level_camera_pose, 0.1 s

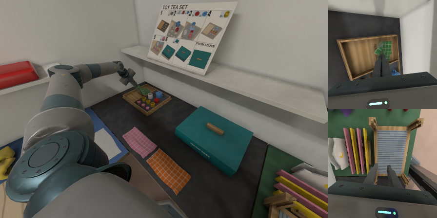R 516 399 -56, -2 100 1, -77 -1 -64, 36. L -242 507 866, 31 84 44, 57 -53 62, 3. Base. Head 38 42. Camera 1380, 0 67 74, 100 0 0
R629600236498600501423499436036 L439627467531584544557447562003 B500500500 E500500

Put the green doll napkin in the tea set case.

R629600236498600502423499436036 L437633464522590537561458567000
